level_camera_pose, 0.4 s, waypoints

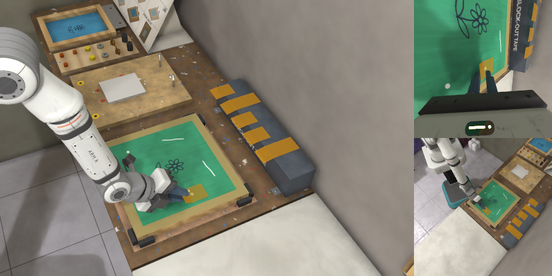R -40 938 655, 67 67 34, 60 -75 30, 13. Base. Camera 990, 2 74 68, 100 -3 0
R490734414567567534560425530013 B500500500

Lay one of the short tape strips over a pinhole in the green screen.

R488735412566567533560426530013
